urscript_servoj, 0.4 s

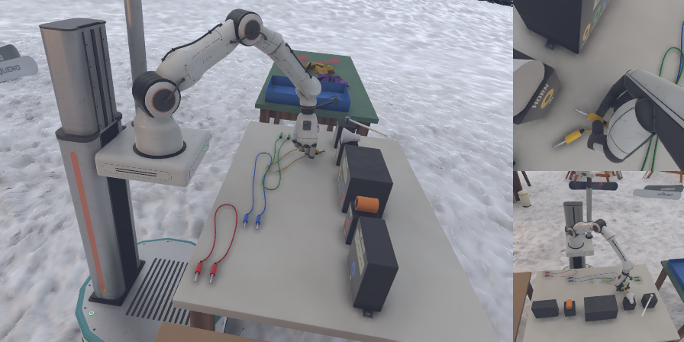R joints -42 52 79 -31 60 135, 600 429 32, 20 46 -87, -6 -88 -48, 0, tips 25 52 154, 26 81 156, 9 64 89, -15 61 79, -31 60 72. Torso joints 541. Base. Camera 459 -956 716, -6 86 -51, 99 12 8
servoj([-0.7363, 0.9102, 1.3709, -0.5438, 1.0414, 2.3546])
rq_move(255)
set_thumb([0.025, 0.052, 0.154])
set_index([0.026, 0.081, 0.156])
set_middle([0.009, 0.064, 0.089])
set_ring([-0.015, 0.061, 0.079])
set_little([-0.031, 0.060, 0.072])
set_torso([0.541])
set_base([0.000, 0.000, 0.0000])

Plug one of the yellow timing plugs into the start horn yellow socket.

servoj([-0.7189, 0.9466, 1.2853, -0.5432, 1.1146, 2.2863])
set_thumb([0.026, 0.062, 0.150])
set_index([0.028, 0.071, 0.151])
set_base([0.000, 0.000, -0.0001])
